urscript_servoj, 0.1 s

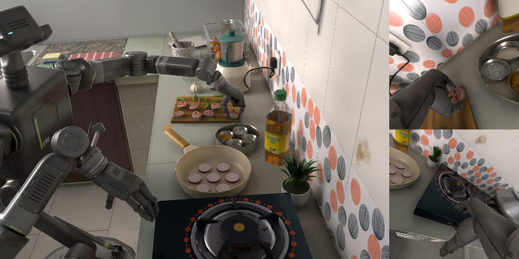R joints 70 59 -40 130 -117 101 -124, 434 -244 985, 0 0 -100, 100 0 0, 96, tips 15 -12 123, 21 106 124, 4 106 125, -13 107 122, -28 104 102. L joints 69 63 -62 78 59 -59 32, 598 475 838, 0 0 -100, -97 -26 0, 20, tips 15 -22 124, 15 -70 125, 7 -44 71, -10 -40 63, -21 -39 57. Torso joints 224. Base. Camera 763 -859 1631, -21 81 -54, 98 20 -7
servoj([1.2156, 1.0227, -0.7023, 2.2765, -2.0492, 1.7581, -2.1726]) # right
rq_move(0) # right
set_thumb([0.015, -0.012, 0.123]) # right
set_index([0.021, 0.106, 0.124]) # right
set_middle([0.004, 0.106, 0.125]) # right
set_ring([-0.013, 0.107, 0.122]) # right
set_little([-0.028, 0.104, 0.102]) # right
servoj([1.2086, 1.0952, -1.0810, 1.3613, 1.0265, -1.0261, 0.5645]) # left
rq_move(201) # left
set_thumb([0.015, -0.022, 0.124]) # left
set_index([0.015, -0.070, 0.125]) # left
set_middle([0.007, -0.044, 0.071]) # left
set_ring([-0.010, -0.040, 0.063]) # left
set_little([-0.021, -0.039, 0.057]) # left
set_torso([0.224])
set_base([0.000, 0.000, 0.0000])

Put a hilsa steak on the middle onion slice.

servoj([1.2416, 1.1009, -1.0640, 1.3733, 1.0401, -1.0749, 0.5499]) # left
rq_move(240) # left
set_thumb([0.015, -0.025, 0.124]) # left
set_index([0.015, -0.066, 0.124]) # left
set_middle([0.007, -0.044, 0.070]) # left
set_ring([-0.010, -0.041, 0.063]) # left
set_little([-0.021, -0.040, 0.056]) # left
